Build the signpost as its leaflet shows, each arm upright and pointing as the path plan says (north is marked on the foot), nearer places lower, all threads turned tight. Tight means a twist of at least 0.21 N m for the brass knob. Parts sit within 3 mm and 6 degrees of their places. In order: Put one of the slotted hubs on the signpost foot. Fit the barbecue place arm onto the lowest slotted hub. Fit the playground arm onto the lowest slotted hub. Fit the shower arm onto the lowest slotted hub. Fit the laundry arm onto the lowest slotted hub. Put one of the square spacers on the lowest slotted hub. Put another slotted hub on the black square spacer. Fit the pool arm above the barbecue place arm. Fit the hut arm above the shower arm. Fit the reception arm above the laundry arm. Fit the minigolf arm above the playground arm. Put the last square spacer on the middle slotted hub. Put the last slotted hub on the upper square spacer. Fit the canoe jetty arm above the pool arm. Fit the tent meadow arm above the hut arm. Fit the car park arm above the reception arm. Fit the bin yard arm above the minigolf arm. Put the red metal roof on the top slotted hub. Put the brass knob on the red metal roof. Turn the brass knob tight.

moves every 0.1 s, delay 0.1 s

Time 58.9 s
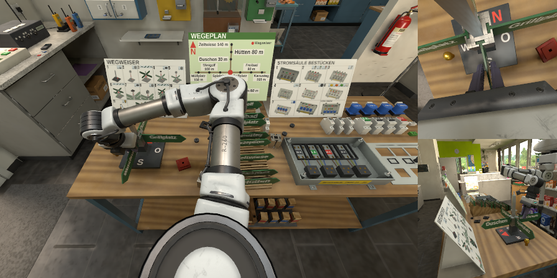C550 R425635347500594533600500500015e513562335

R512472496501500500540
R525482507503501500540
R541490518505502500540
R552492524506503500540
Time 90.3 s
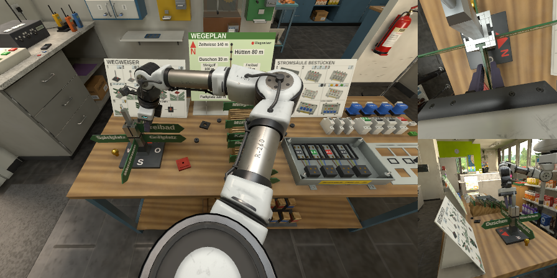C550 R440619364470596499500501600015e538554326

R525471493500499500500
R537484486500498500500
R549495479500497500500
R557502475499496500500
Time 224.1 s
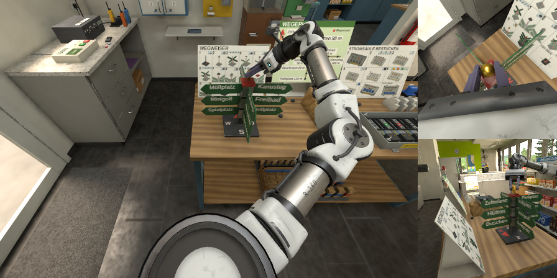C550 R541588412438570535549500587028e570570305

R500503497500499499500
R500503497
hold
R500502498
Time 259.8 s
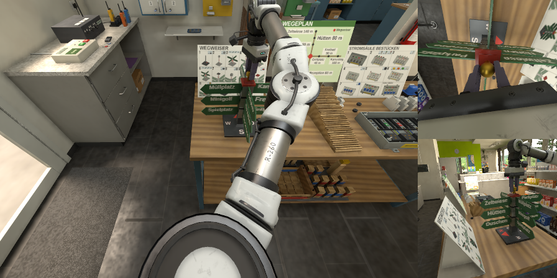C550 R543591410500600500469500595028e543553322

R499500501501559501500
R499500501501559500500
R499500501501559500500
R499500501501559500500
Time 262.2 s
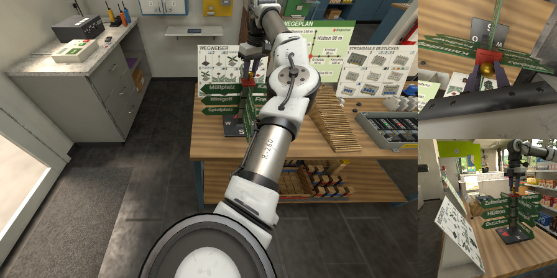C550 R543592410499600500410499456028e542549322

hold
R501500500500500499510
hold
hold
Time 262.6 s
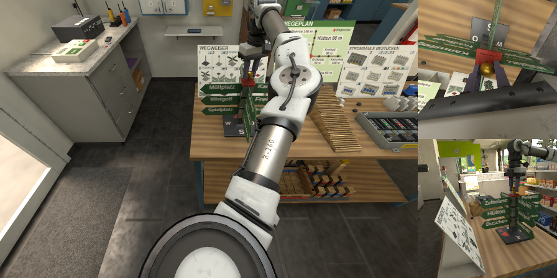C550 R543592410499600500410500457028e543549321

hold
hold
hold
R500500500500496500500
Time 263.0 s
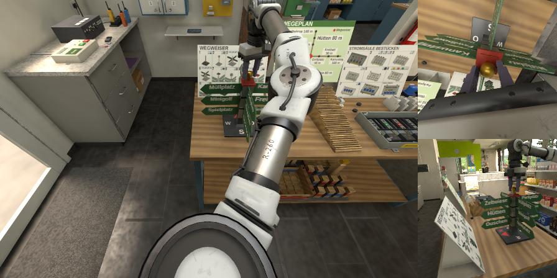C550 R543592410500600500410500457038e543549321

R500500500500476500500
R500500500500455500500
R500500500500445500500
R500500500499443499500
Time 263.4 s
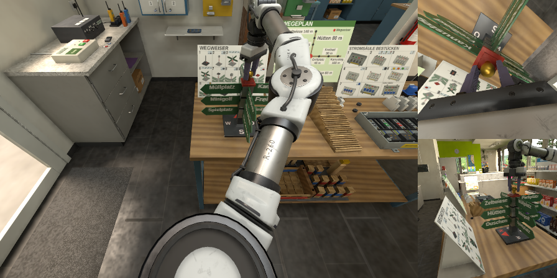C550 R543592410500600500436500423038e543549321

R500500500499442499500
R499500501500442499500
R500500500500442500500
R500500500500442500500
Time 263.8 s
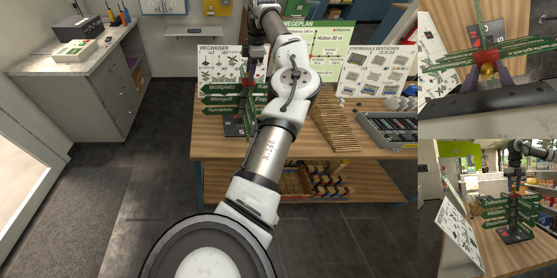C550 R543592411500600500513500401038e543550322

R500500500499442500500
R500500500500442499500
R500500500500442499500
R500500500500442499500
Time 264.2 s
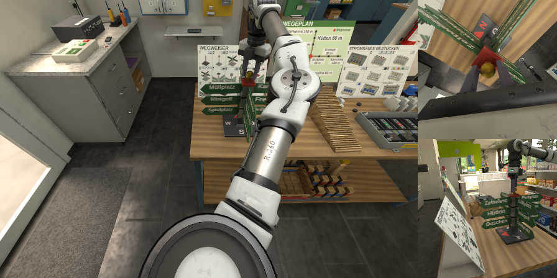C550 R543592410500600500583500444038e543551322

R500500500499442500500
R500500500499442500500
R500500500500442500500
R500500500500442500500
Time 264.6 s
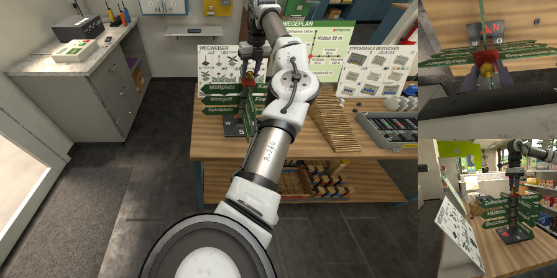C550 R543592410500600500597500524038e543552322

R500501500500442500500
R500501500500442499500
R500500500500442499500
R500499500499442500500
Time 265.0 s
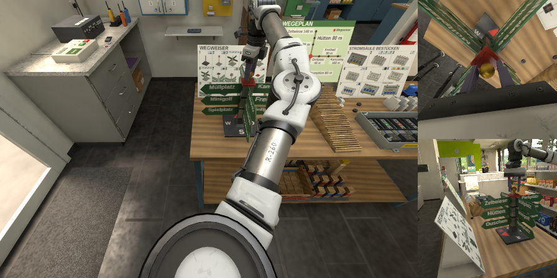C550 R543592410500600500556500583038e544552322

R500500500499443500500
R500501500500443500500
R500500500500442499500
R500499500500442499500
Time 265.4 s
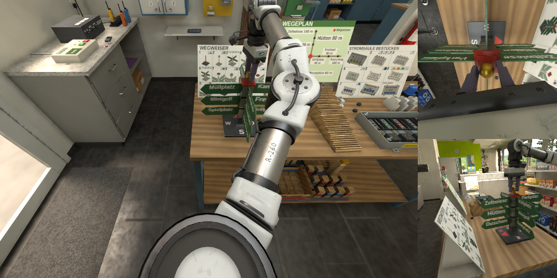C550 R543592410500600500467500594038e544553322

R500500500499442499500
R500500500499446500461
R500500500500465500500
R500500500500486500500
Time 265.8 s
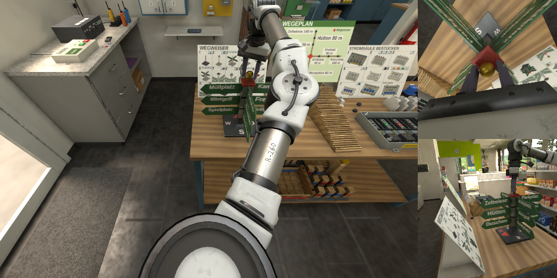C550 R543592410500600500410500544038e544553323

hold
hold
hold
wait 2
R500500500500524500500
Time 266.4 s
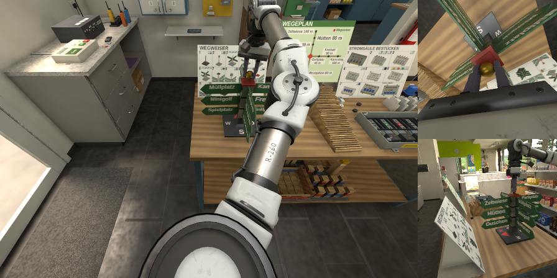C550 R543592410500600500408500539028e544553323

R500500500500548500500
R500500500501559500500
R500500500501559500500
R499500500501559501500
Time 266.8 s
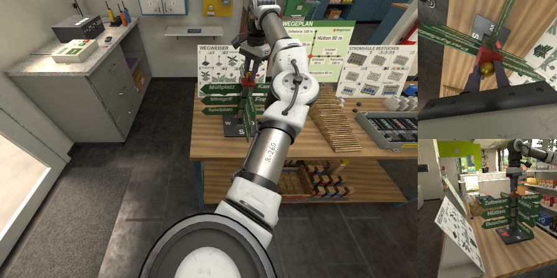C550 R543592410500600500441500581028e544553323

R499500501501559501500
R499500501501559501500
R499500501501559500500
R499500501502559500500
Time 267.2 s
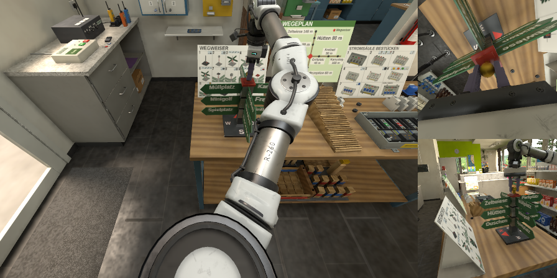C550 R543592410500600499532501595028e543552323

R499500501502559500500
R500500501501559500500
R500500501501559500500
R500500502501560500500
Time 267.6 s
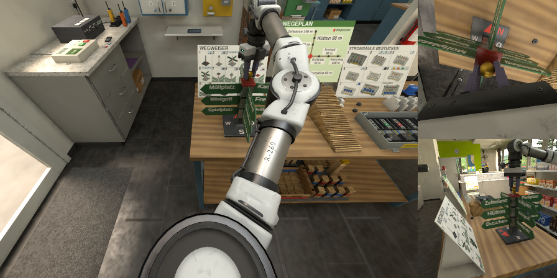C550 R543592410500600499588501548028e543552322

R500500502501560500500
R500500502501560500500
R500500502501559500500
R500500502501559500500
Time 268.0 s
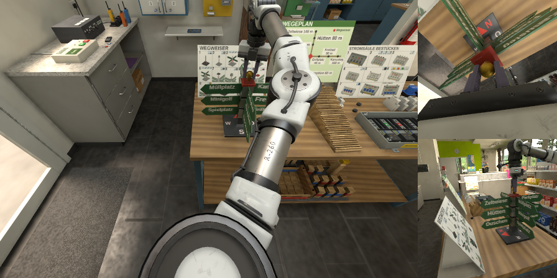C550 R543592410500600500589500455028e543551322

R500500502501560500500
R500500502501560500500
R501500501501560500500
R501500501501560500500
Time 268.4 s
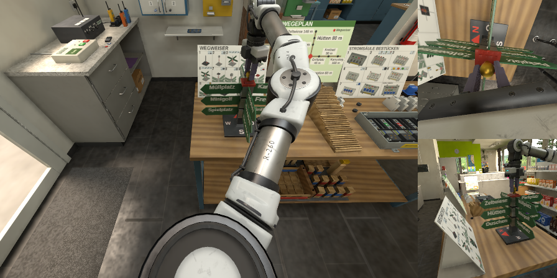C550 R543592410500600499526499403028e543551322

R500500501501557500500
R500500501501537500500
R499500501500515500500
hold
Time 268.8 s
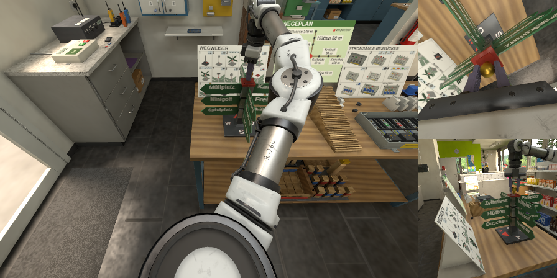C550 R543592410500600500465500406029e543550322

hold
R500500501500501500517
hold
hold
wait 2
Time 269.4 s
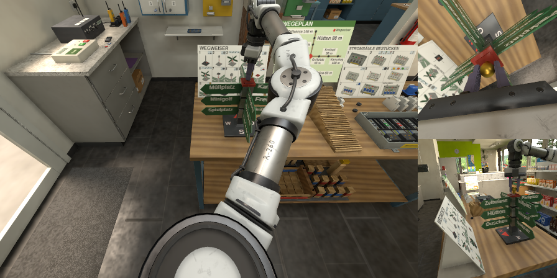C550 R543592410500600500462500407034e543550322

hold
hold
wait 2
R500501500e502507501
Re503514503
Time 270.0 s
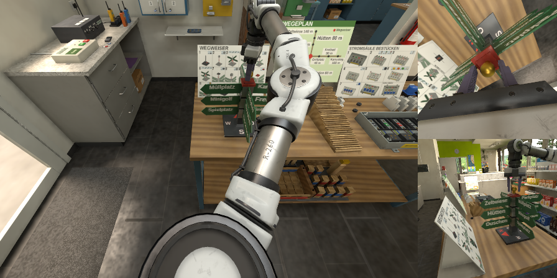C550 R543592411500600500462500407045e543550322

Re503518504
Re501518504
R500501499e501517505
Re499517505
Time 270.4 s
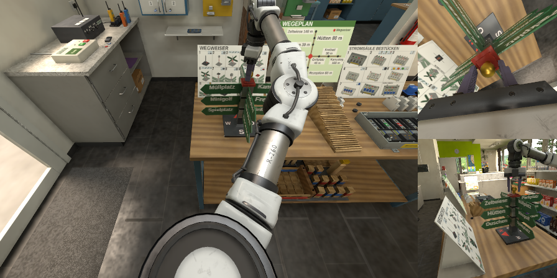C550 R543592411500600500462500407045e544556323

Re497517506
Re495516507
Re494515507
R499499500
